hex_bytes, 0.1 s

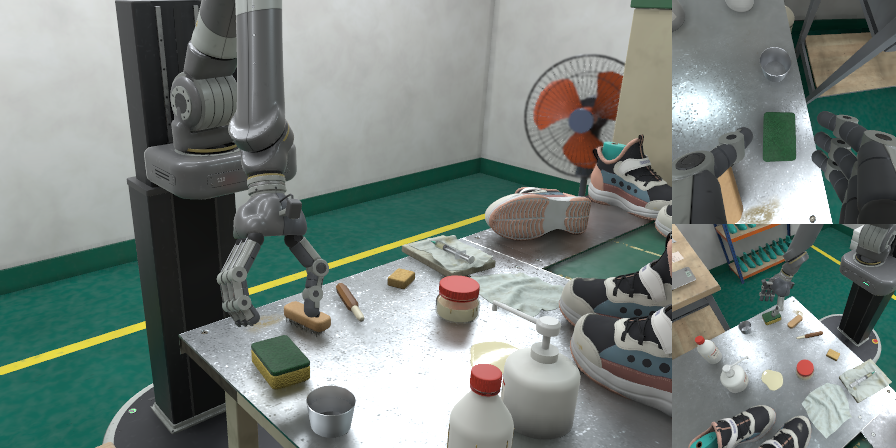R -85 461 860, 11 88 -47, -90 -11 -42, 83, tips 0 -55 176, 30 52 178, 0 52 178, -30 52 178. Camera 1351, 0 35 94, 100 -1 0

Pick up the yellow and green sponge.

80280380880080080073A800800800800800800800800800800800800
